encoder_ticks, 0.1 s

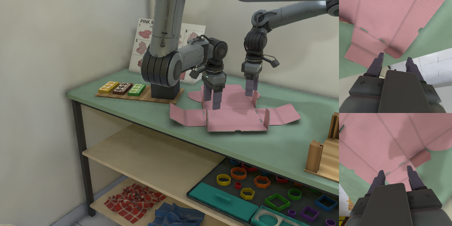R joints 50 16 -86 72 -69 -34 77, 416 -61 110, 0 0 -100, 88 -47 0, 63. L joints -17 12 -23 109 -31 -86 -13, 281 121 122, 5 1 -100, -94 -33 -5, 64. Torso joints 657. Base. Camera -955 296 686, 90 -1 -44, -2 -100 -2
2616,2227,1073,2871,1265,1664,2922,63,1860,2184,1783,3287,1692,1068,1896,64,657,0,0,2048

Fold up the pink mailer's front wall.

2629,2221,1049,2868,1274,1680,2832,63,1880,2205,1725,3280,1680,1079,1891,64,657,0,0,2048
